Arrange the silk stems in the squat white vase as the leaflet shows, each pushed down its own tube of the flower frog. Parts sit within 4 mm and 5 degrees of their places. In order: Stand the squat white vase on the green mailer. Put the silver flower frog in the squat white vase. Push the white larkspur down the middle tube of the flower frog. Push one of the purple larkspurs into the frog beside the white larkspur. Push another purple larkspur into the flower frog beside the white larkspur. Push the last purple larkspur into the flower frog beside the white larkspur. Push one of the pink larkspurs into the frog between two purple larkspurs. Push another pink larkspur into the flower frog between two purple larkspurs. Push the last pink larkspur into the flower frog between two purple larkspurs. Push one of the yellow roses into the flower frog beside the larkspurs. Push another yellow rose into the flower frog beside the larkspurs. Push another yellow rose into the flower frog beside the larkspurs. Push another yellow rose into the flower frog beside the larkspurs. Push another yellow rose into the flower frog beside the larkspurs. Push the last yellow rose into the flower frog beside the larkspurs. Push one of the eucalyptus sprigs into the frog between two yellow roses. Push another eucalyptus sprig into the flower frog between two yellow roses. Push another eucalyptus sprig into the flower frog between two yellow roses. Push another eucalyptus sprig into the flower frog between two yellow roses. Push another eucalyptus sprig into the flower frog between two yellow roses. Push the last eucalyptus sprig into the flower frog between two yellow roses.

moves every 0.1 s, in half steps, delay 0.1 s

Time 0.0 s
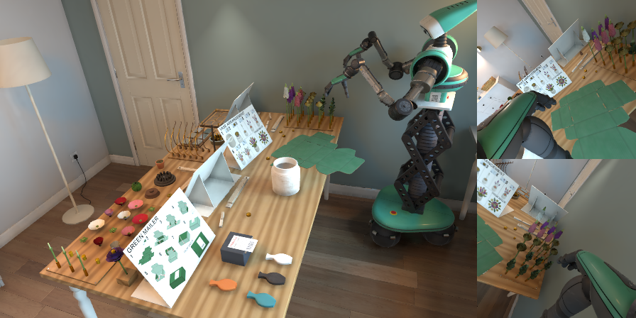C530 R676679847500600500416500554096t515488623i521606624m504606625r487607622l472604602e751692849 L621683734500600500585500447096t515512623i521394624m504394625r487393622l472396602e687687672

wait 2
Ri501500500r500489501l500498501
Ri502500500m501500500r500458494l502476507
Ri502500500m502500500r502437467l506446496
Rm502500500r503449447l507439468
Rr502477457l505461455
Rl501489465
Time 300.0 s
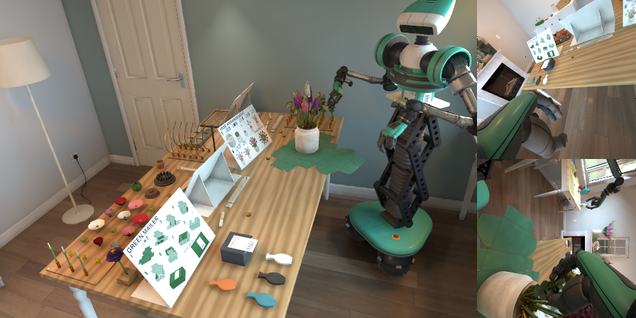C530 R623712777436576490519503402019t515527624i523560625m506562625r490543556l478542551e725696806 L649705610500600500595500532028t515475624i524432626m506431625r490460566l479461560e753684613

R492508499
R494508498
R494508498
R494508500
R494508500
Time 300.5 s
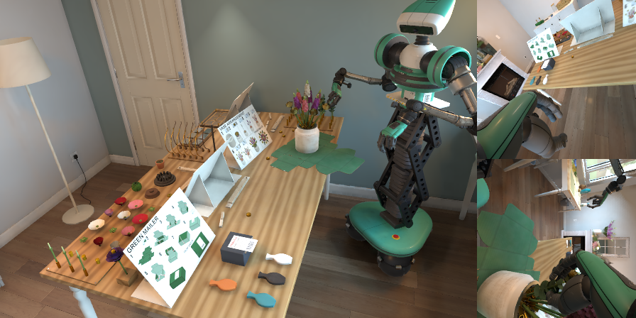C530 R620715776435576490519503402019t515527624i523560625m506562625r490543556l478542551e724696806 L649705610500600500595500532028t515475624i524432626m506431625r490460566l479461560e753684613

R494506498
R496504498
Rt500513496i499495498m500490495
R500500500t500515496i499494498m500489495
hold
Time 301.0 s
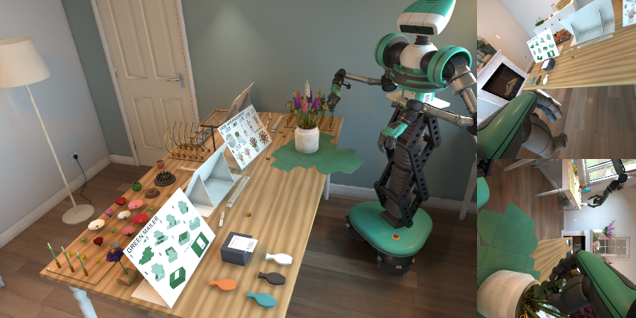C530 R620716776435576490519503402019t515527624i523560625m506562625r490543556l478542551e723697806 L649705610500600500595500532028t515475624i524432626m506431625r490460566l479461560e753684613

Rt500516496i499495499
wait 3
R498500500t500508498i500498499m500495498
Rt501500500i500500499m500499500
R498502500t500499500i500501500m500501500
Rt500499500i500502500m500502500
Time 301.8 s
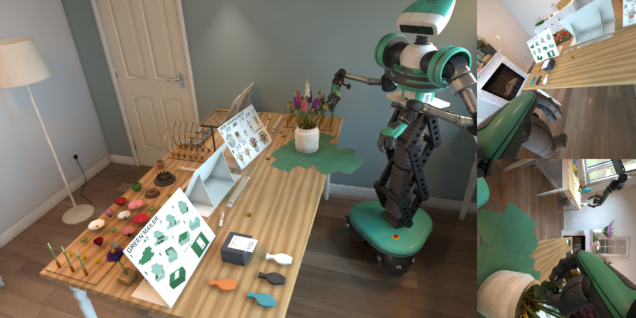C530 R620716776435576490519503402021t515525624i524560625m506562625r490543556l478542551e723697806 L649705610500600500595500532028t515475624i524432626m506431625r490460566l479461560e753684613

Rt500498500i500503501m500503500
Rt500498500i500503500m500503500
Rt500493500i500511500m500508500r500498504l500499503
Rt500496500i500509500r500499503
Rt500499500r500498507l501498506
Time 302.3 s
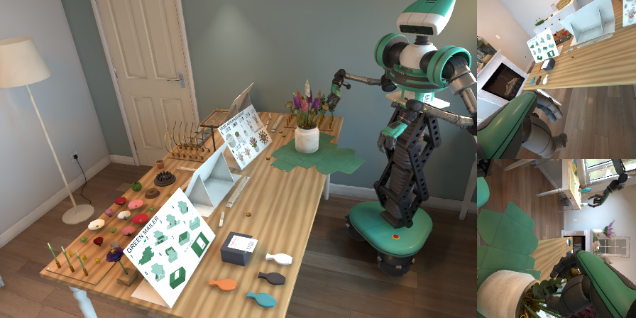C530 R619716776435576490519503402036t515520624i524570626m506571625r490542559l478541553e723697806 L649705610500600500595500532028t515475624i524432626m506431625r490460566l479461560e753684613

R502496502i500502500r500500504l500499503
R512484503r500500504l500500503
R522472502r500500502l500500502
R532460504r500500502
R536456505
